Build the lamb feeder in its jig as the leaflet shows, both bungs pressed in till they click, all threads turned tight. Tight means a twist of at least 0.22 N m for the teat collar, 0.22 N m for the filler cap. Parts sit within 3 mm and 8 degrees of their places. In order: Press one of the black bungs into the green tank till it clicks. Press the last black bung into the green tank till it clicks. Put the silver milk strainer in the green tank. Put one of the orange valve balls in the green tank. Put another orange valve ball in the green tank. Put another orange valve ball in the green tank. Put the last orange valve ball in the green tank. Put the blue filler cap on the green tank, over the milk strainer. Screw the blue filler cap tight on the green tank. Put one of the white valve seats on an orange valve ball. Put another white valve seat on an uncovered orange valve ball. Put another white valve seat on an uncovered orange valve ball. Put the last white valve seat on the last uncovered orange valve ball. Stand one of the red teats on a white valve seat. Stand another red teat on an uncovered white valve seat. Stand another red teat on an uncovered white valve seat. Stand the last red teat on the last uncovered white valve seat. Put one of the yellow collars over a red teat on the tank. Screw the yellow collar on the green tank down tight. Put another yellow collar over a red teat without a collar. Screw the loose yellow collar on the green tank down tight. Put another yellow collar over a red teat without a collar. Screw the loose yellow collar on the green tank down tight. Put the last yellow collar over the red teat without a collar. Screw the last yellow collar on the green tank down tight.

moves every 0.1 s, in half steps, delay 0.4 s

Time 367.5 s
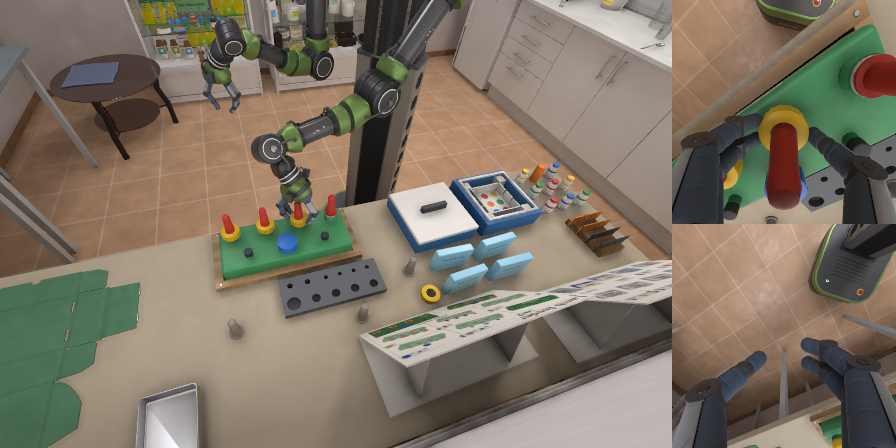C551 R412650501500600500599500485037t500472646i512527647m488526647e490631548 L481679401500600499592500460046t500532645i512468647m488469646e536610457

Lt500481495i500516496m500515497
Lt500482495m500514497
L502496502500526500500i500515496
L502498500500568500500t500483496i500515497m500513497
L502500500500608500500
L502498500498630500500i500514497
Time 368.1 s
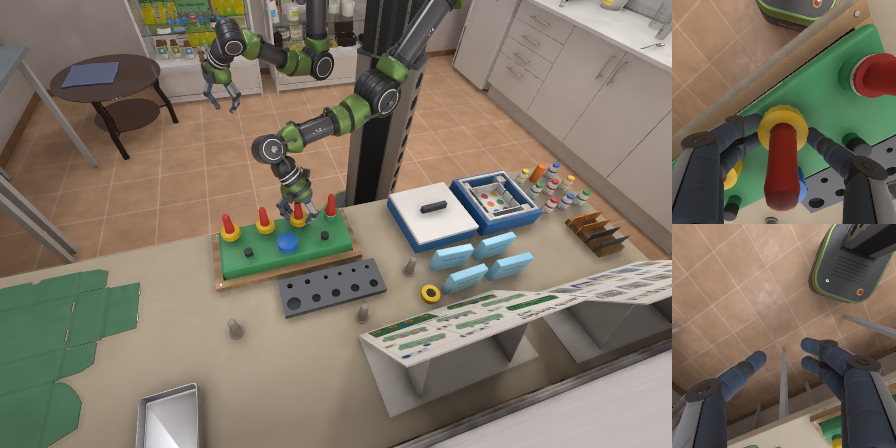C551 R412650501500600500599500485037t500472646i512527647m488526647e490631548 L481679402500600500592500460044t500530645i512469646m488471646e536610457

L502498502498638500500m500512497
L502498502498640500500t500484496
L502498500496618499500
L502498500496578501500
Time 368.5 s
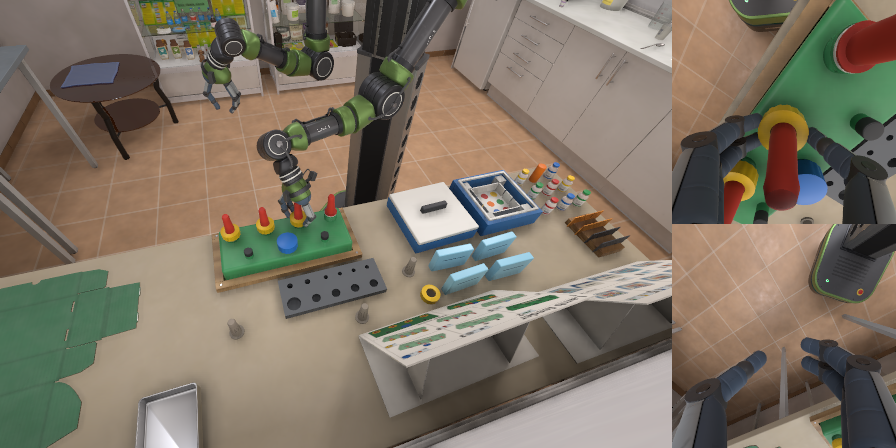C551 R412650501500600500599500485037t500472646i512527647m488526647e490631548 L481679402499600501563501422044t500530645i512469646m488471646e542616463

Lt500486496m500509498
Lt500487497m500507499
Lt500488497m500505499
Li500515497
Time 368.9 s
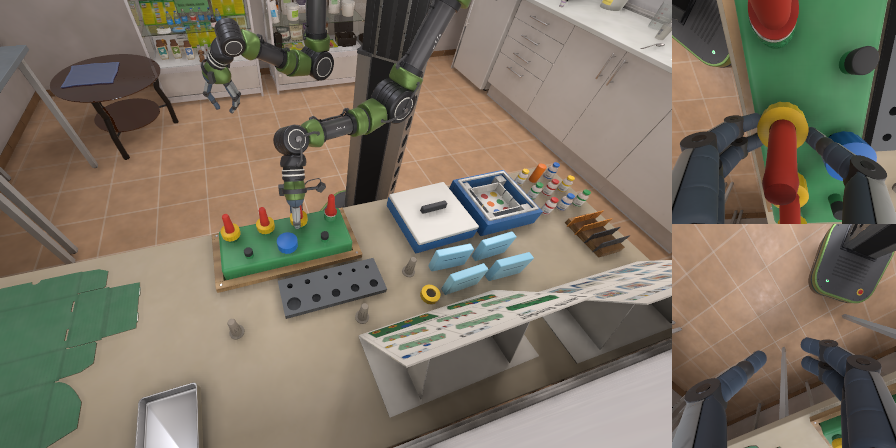C551 R412650501500600500599500484037t500472646i512527647m488526647e490631548 L479679401500600500501500400042t500529645i512468647m488473646e551622468

Lt500489497i500514497
Lm500504499
L513500502502506498500t500490498
L513500502502534498500
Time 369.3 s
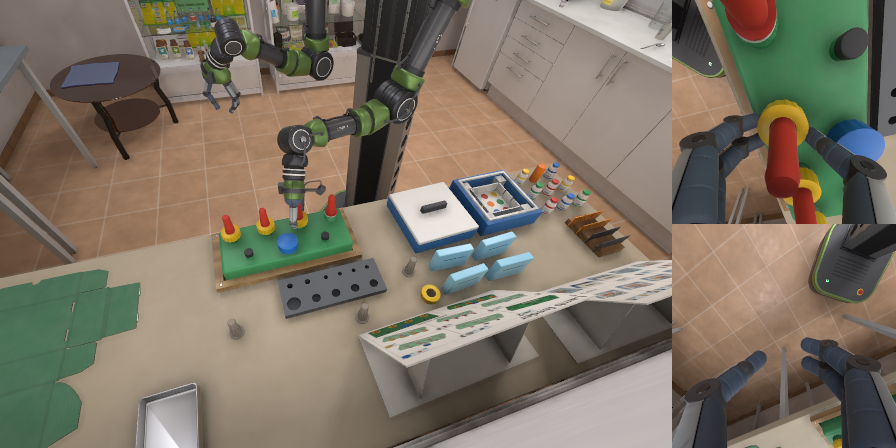C551 R412650501500600500599500485037t500472646i512527647m488526647e490631548 L479679401499600500495499400042t500530645i512467647m488473646e553622469

L511500502502564498500
L511500502500588500500
L510500500500594500500
L512500498498572500500
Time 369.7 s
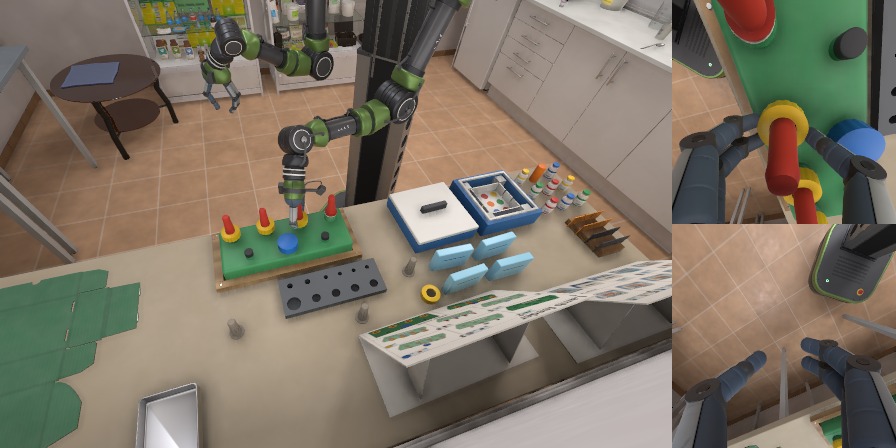C551 R412650501500600500599500485037t500472646i512527647m488526647e490631548 L480679401499600500491500400042t500530645i512468647m488473646e553623469

hold
hold
hold
hold
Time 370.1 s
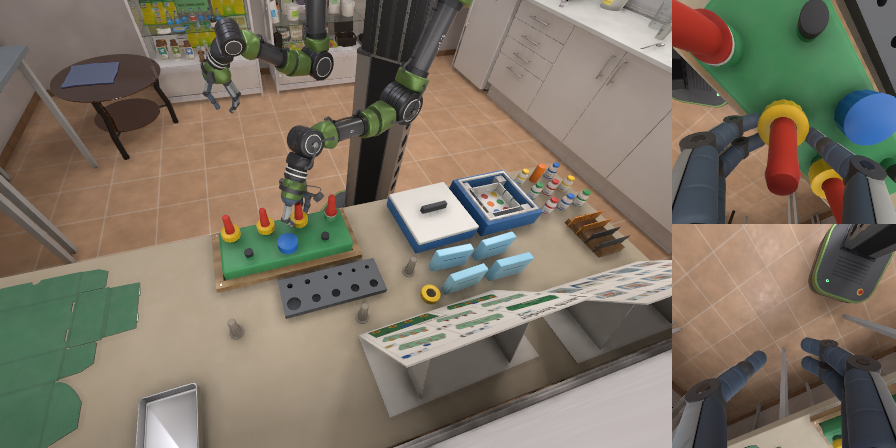C551 R412650501500600500599500485037t500472646i512527647m488526647e490631548 L480679402500600500446500416043t500530645i512468647m488472646e558625470

hold
L508498497502504500500t500495499i500507499m500503499
L508498497502506500500t500501500i500501500m500501500
Lt500502500i500499500m500498500
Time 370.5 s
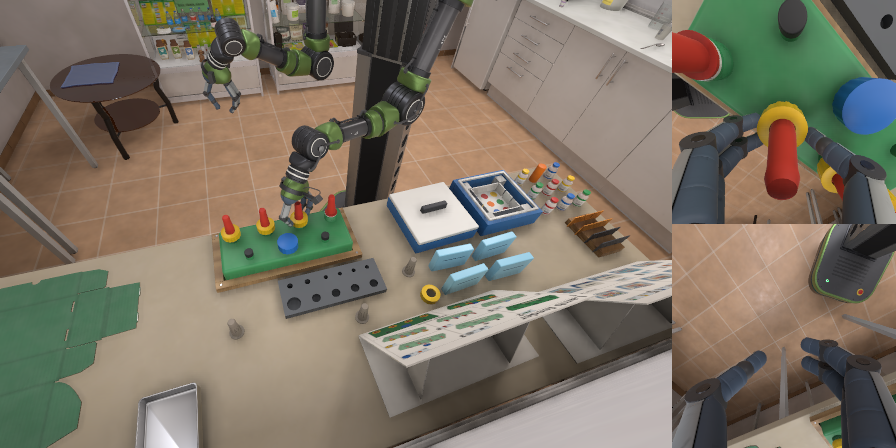C551 R412650501500600500599500485037t500472646i512527647m488526647e490631548 L480679402499600499441499419043t500530645i512467647m488472646e559625470

Lt500503500i500498500m500497500
Lt500504500i500497500m500497500
L506500499500494500500
L506500501502458500500
L504500501502416500500i500501500
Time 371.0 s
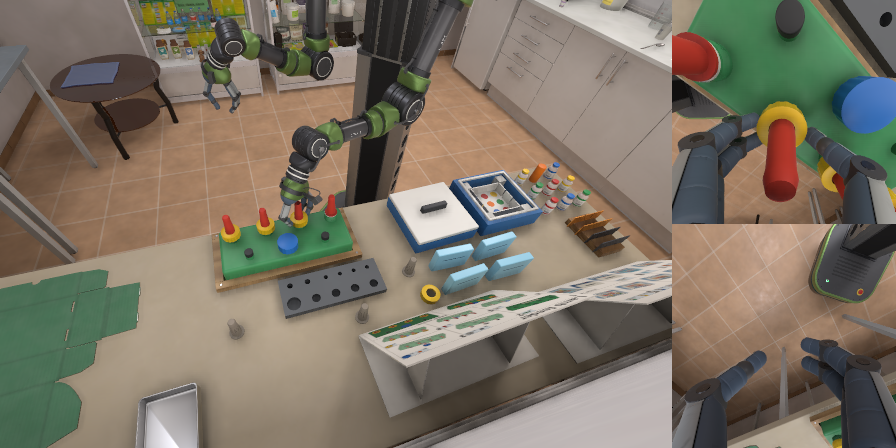C551 R412650501500600500599500485037t500472646i512527647m488526647e490631548 L480679402499600500440500420047t500531645i512465647m488470646e559625470

L502498502500380500500i500502500
L500498500498368500500t500497500i500503500m500503500
L500496500498400498500t500496500i500505500m500505500
L502496500498444498500t500499500i500505500
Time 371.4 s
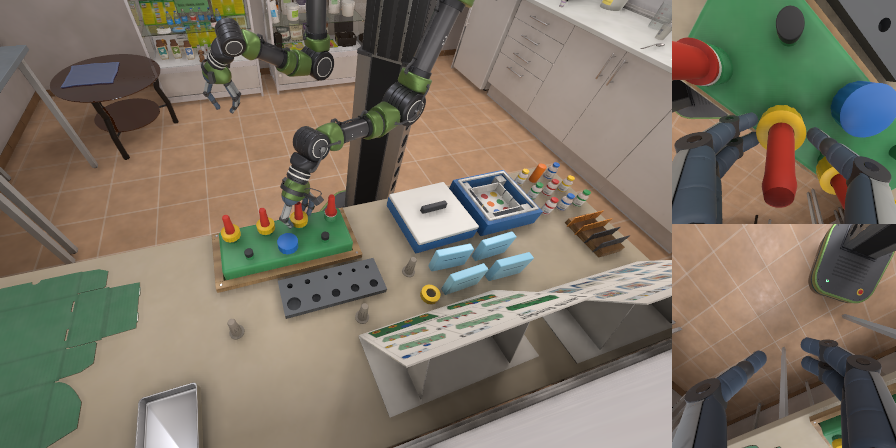C551 R413650500500600500599500485037t500472646i512527647m488526647e490631548 L481679401500600501449500414053t500534645i512463647m488467647e558624470

Lt500502500i500505500
L504498501500498500500t500496499i500503499
L504500499500520500500t500485497i500509498m500510498
L502502500500540500500t500476493i500515496m500517495
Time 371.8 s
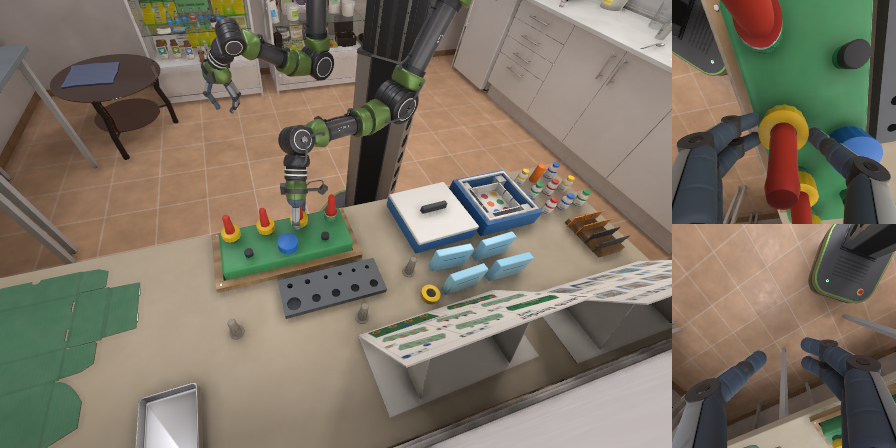C551 R412650501500600500599500485037t500472646i512527647m488526647e490631548 L481679401499600500510500401048t500533645i512467647m488469647e551621467

L502500500500538500500t500475492i500518495m500519494
L502500502498526500500t500478493m500518495
Lt500481495i500517496m500517496
Lt500482495i500516496m500515496
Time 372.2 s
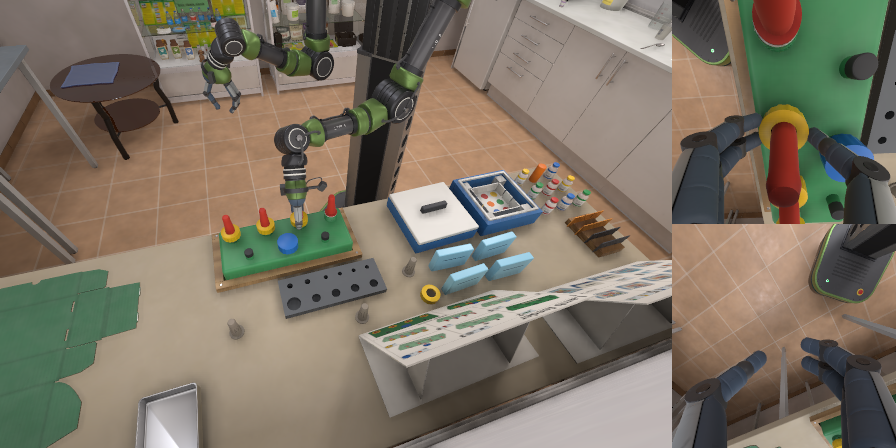C551 R412650501500600500599500485037t500472646i512527647m488526647e490631548 L481679401500600500509500400044t500531645i512468647m488471647e551622468

Lt500483496i500515497m500515497
L504500501500504500500m500514497
Lt500491498i500508499m500508499
Lt500499500i500501500m500501500
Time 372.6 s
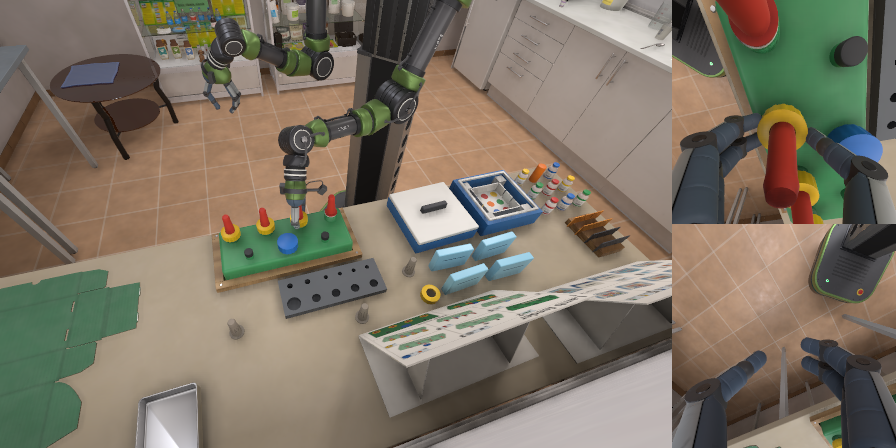C551 R412650501500600500599500485037t500472646i512527647m488526647e490631548 L481679401500600500497500400043t500530644i512469646m488471646e553622468

Lt500501500i500499500m500499500
Lt500502500i500497500m500497500
Lt500503500i500496500m500497500
Lt500506500i500494500m500493500
Lt500506500i500496500m500493500
Li500498500m500495500
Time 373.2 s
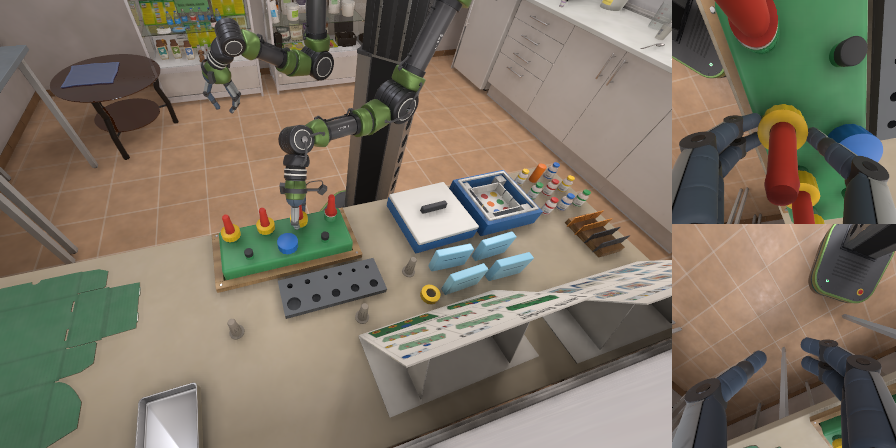C551 R412650501500600500599500485037t500472646i512527647m488526647e490631548 L481679401500600500496500400048t500532645i512467647m488469647e553623469

hold
Lt500501501
hold
hold
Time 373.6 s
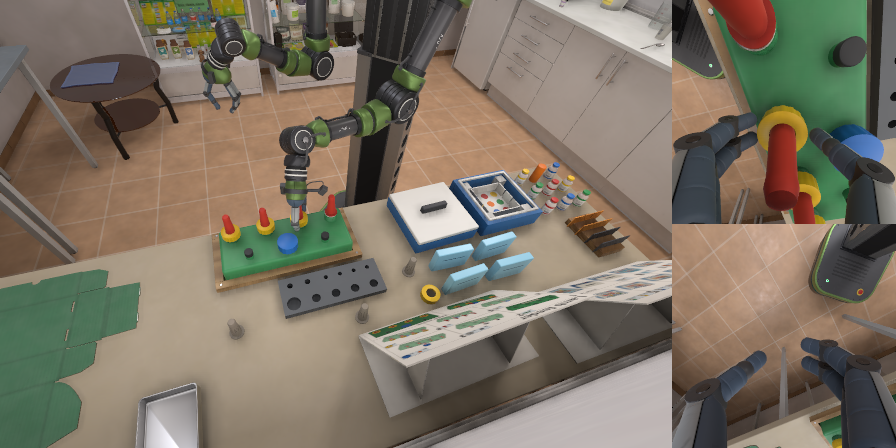C551 R412650501500600500599500485037t500472646i512527647m488526647e490631548 L481679401500600500495500400059t500539645i512462647m488462647e553623469

hold
hold
L502500502
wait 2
L502474502
L502444502500498500500
L502412500500496500500
L504392499500492500500t500501500i500498500m500498500
L517384493500488500500
L536390483502484500500
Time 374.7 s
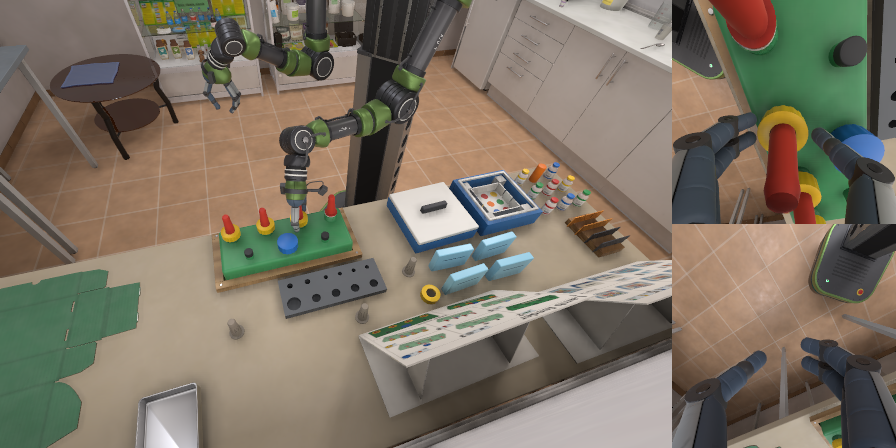C551 R412650501500600500599500485037t500472646i512527647m488526647e490631548 L481678401500600500495500400060t500539646i512462647m488462647e553623469

L569422465502476500500
L597460450502470500500
L617496440500466500500
L622512435500464498500
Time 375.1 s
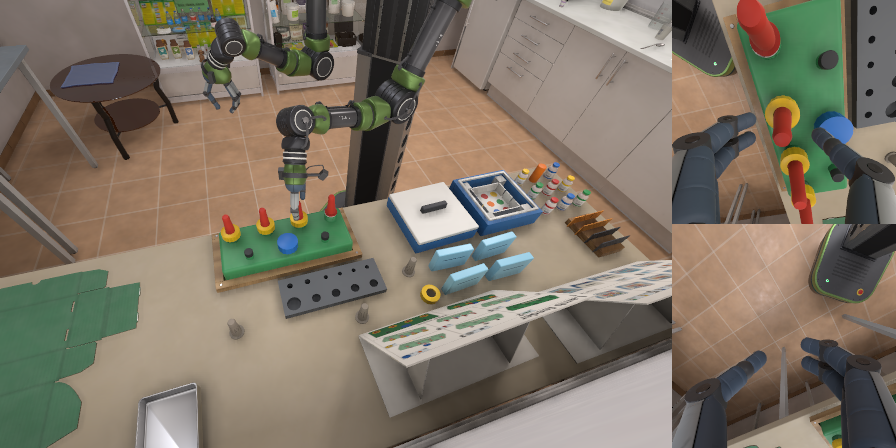C551 R412650501500600500599500485037t500472646i512527647m488526647e490631548 L482661401499600499500499400062t500540646i512461647m488461647e552622467

L624522435500462498500
L622522435500460498500
L623524437500460500500
L623524437500460500500
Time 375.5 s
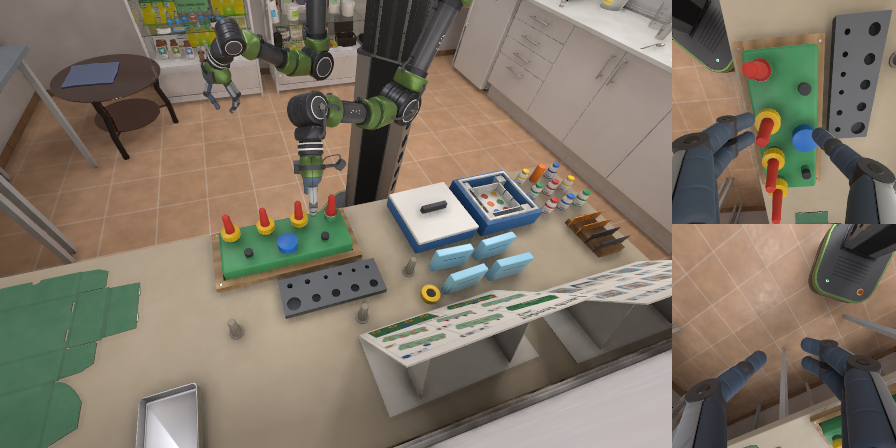C551 R412650501500600500599500485037t500472646i512527647m488526647e490631548 L497654393499600500516500401063t500540646i512461647m488460647e557623465

L625524437500462500500
L625522437500462498500
L623524437500462498500
L622522435498460498500
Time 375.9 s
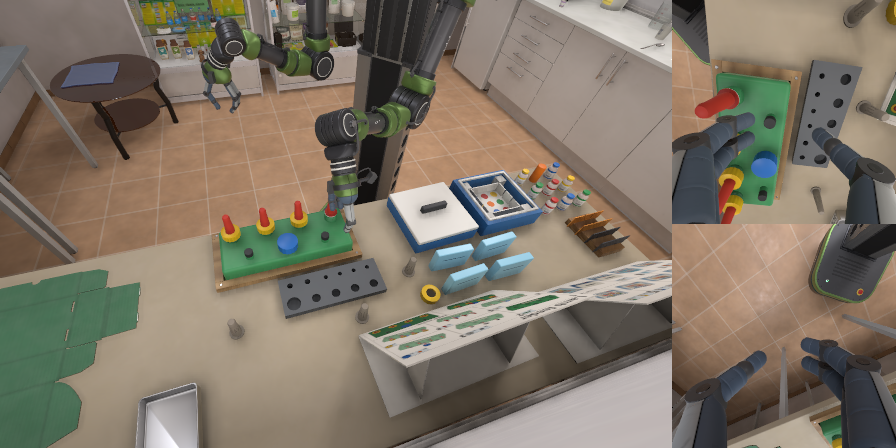C551 R412650501500600500599500485037t500472646i512527647m488526647e490631548 L517658382499600500538501408063t500540646i512461647m488460647e564624463

L622524435498460498500
L623522437498462498500
L623524437500464498500
L621524437500464500500
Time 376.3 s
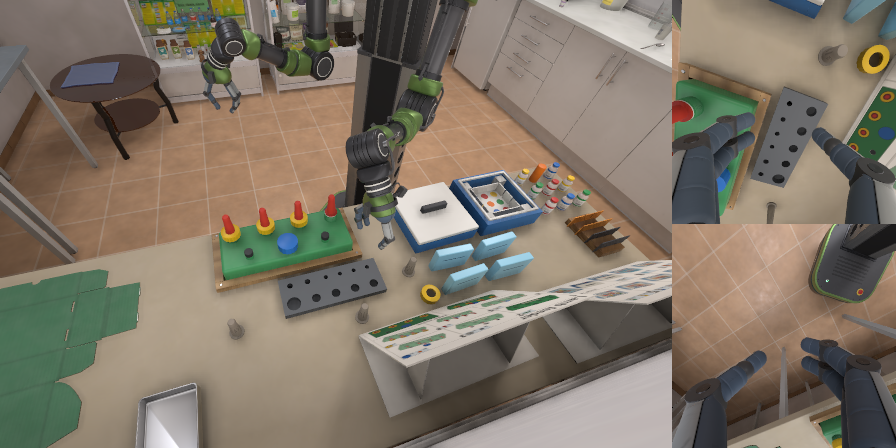C551 R413650501500600500599500485037t500472646i512527647m488526647e490631548 L537662371499600501557501418063t500540646i512460647m488460647e568624459

L614526443500466500500
L602526447498470500500
L584532458498476498500
L563534468498482498500
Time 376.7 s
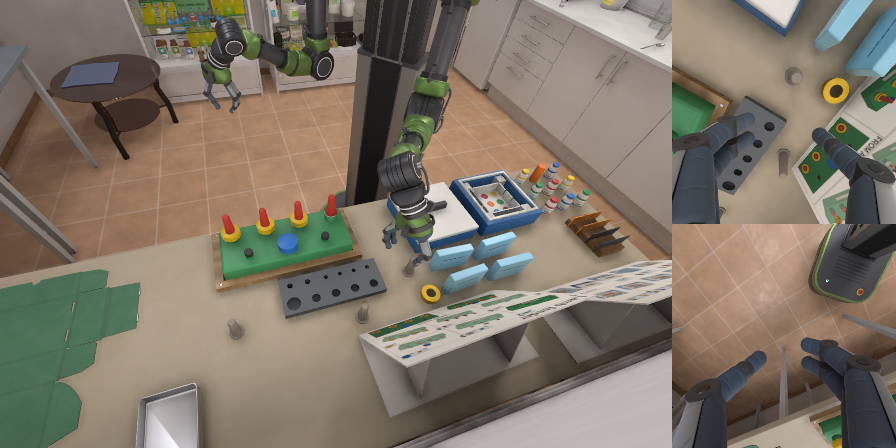C551 R413650501500600500599500485037t500472646i512527647m488526647e490631548 L557666360500600500574500432063t500540646i512460647m488460647e572622452

L538532483500488498500
L519526492
L506516501
hold
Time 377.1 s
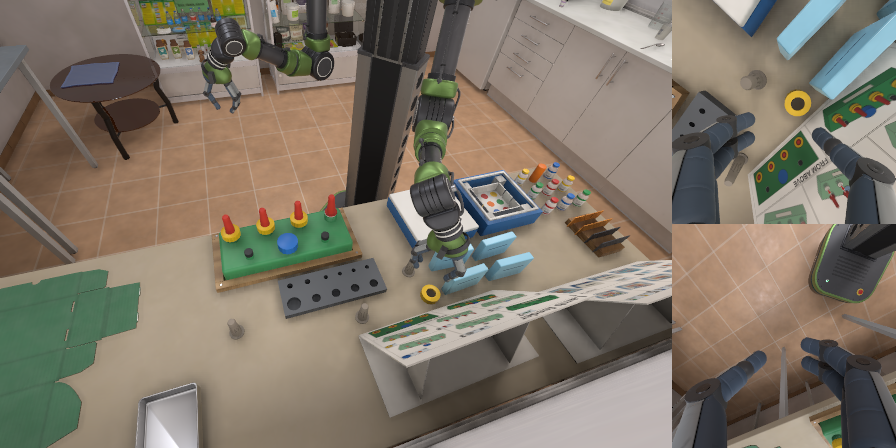C551 R413650500500600500599500485037t500472646i512527647m488526647e490631548 L573672351499600500584501446063t500540646i512460647m488460647e576619445

hold
hold
hold
hold
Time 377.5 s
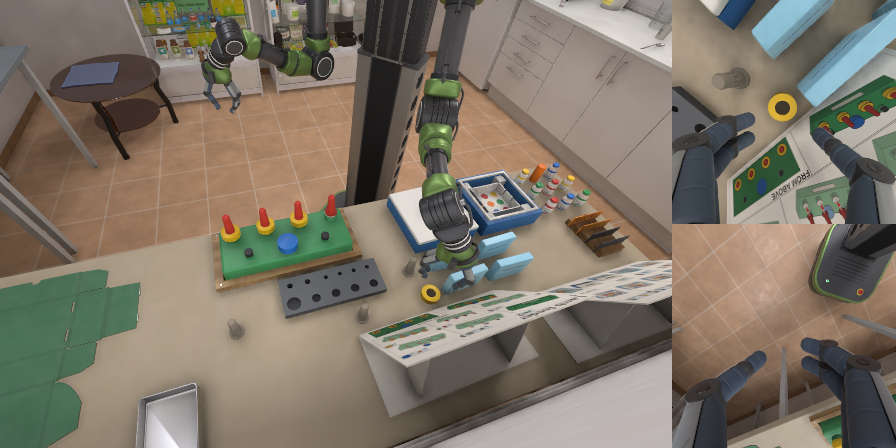C551 R413650500500600500599500485037t500472646i512527647m488526647e490631548 L577676350500600500586500449063t500540646i512460647m488460647e576618444

hold
L498498502
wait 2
L498524502498496500500
L499550504498492500500
L499576504500490500500
L501582504500488500500
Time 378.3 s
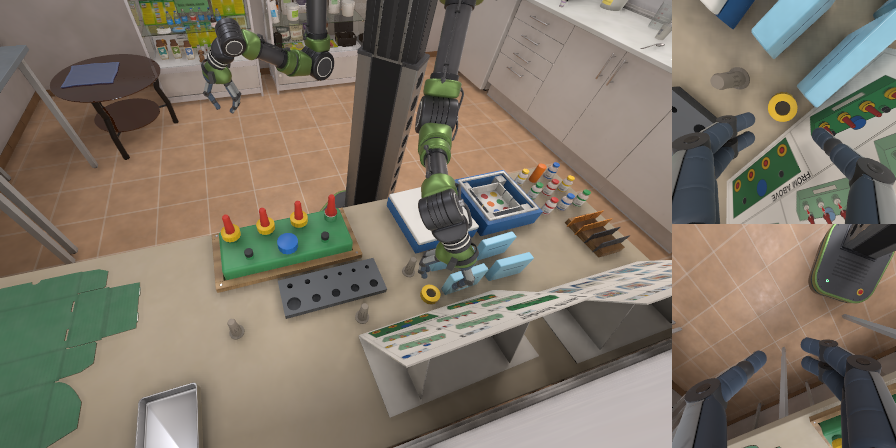C551 R413650500500600500599500485037t500472646i512527647m488526647e490631548 L577676350500600500586500449063t500540646i512460647m488460647e576618444

L501578504
L501568504
L501552504
L500538502t500496500i500504500m500504500
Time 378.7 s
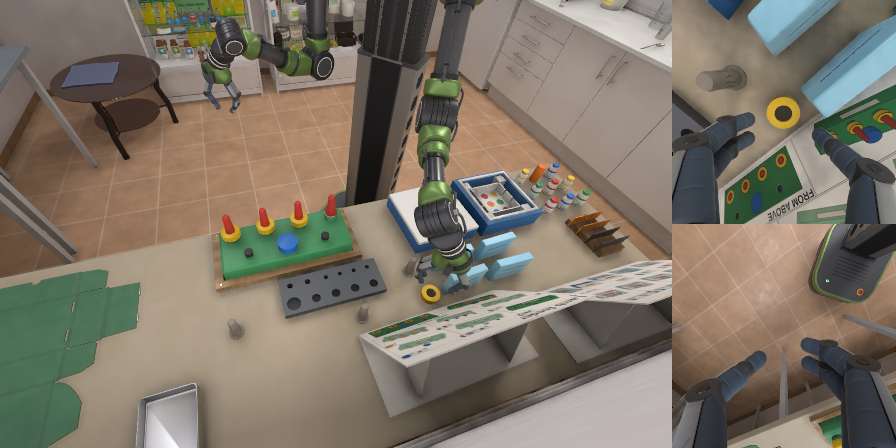C551 R413650501500600500599500485037t500472646i512527647m488526647e490631548 L576686350500600500588500453063t500540646i512460647m488460647e576617442

L500522502t500495500i500505500m500505500
L500512502t500495500i500505500m500505500
Lt500495500i500505500m500505500
Lt500495500i500505500m500505500
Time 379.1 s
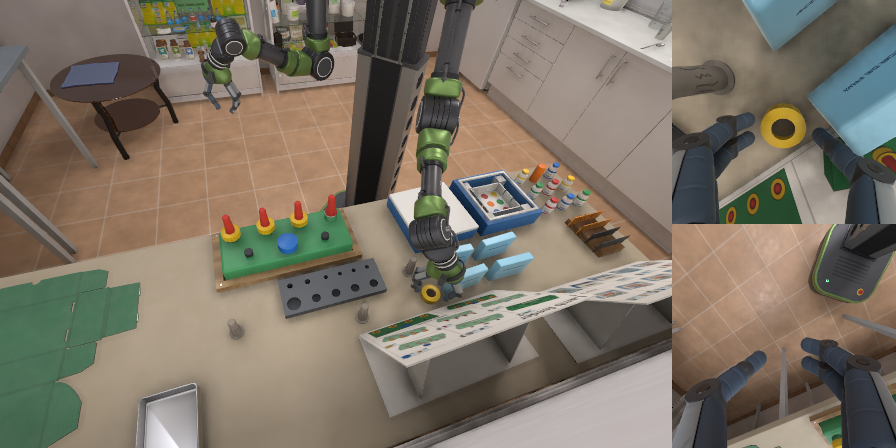C551 R413650500500600500599500485037t500472646i512527647m488526647e490631548 L576696350500600500589500455062t500539646i512461647m488461647e575615440

Lt500495500i500505500m500505500
Lt500494500i500505500m500505500
Lt500499500i500501500m500501500
Lt500493498i500505499m500505499
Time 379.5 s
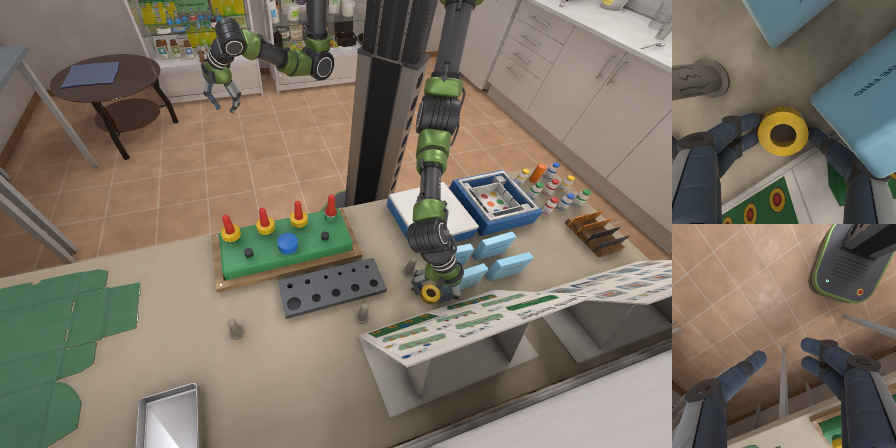C551 R413650500500600500599500485037t500472646i512527647m488526647e490631548 L576698350500600500589500455049t500533646i512467647m488467647e575615439

Lt500487496i500509498m500509498
Lt500483495i500513497m500512497
Lt500485496
Lt500485496i500514497m500514497
L500488502
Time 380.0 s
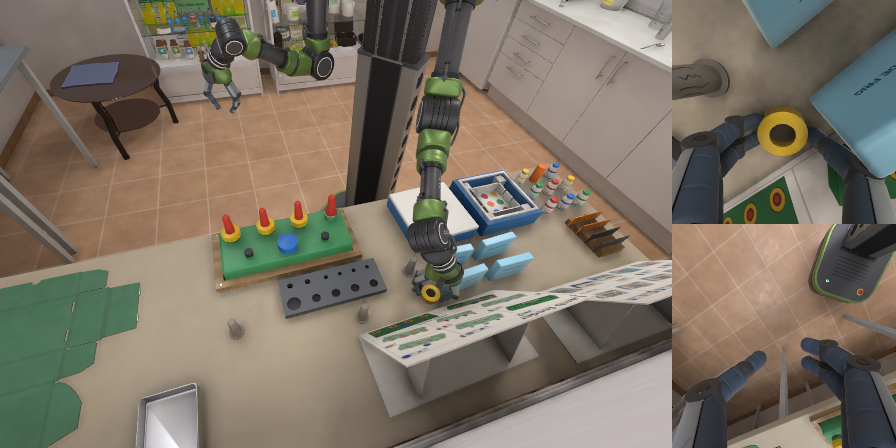C551 R413650500500600500599500485037t500472646i512527647m488526647e490631548 L576698350500600500589500455045t500530645i512468647m488469647e575615439

L500470502500504500500m500513497
L500448502500508500500
L501426504500516500500
L496406509500524500500
L484390515500532500500
